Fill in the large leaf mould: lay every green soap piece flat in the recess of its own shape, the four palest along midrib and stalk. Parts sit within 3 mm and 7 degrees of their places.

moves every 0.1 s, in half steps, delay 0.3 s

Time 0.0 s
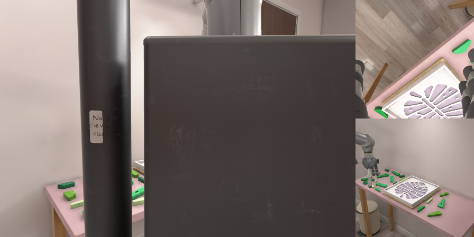C507 R529555452500600500400500509152t500408676i530590678m500590678r470590678e530453359

hold
R500496500
R500488500e500488500
R500476500e500474500
R500464500e500464500
R500456500e500460498
R502450500e500458496
R502454500e500458498
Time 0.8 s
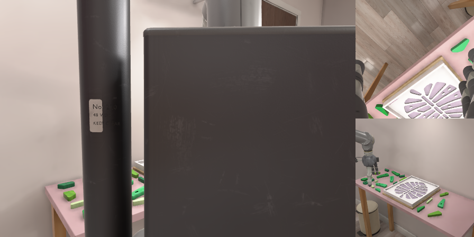C507 R529552452500600500400500509152t500408676i530590678m500590678r470590678e530450359

R500456500e500458500
R498458500e500458500
R500460500e500460500
R500462500e500460502
R500458500e500458500
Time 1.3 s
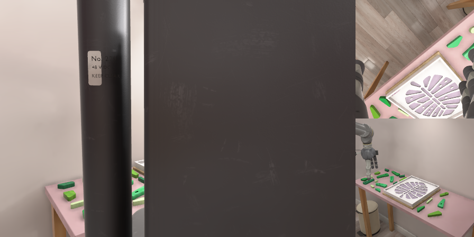C507 R529538452500600500400500509152t500408676i530590678m500590678r470590678e530439358

R500458500e500458500
R500460500e500460500
R500462500e500460500
R500460500e500460500
R500460500e500460500
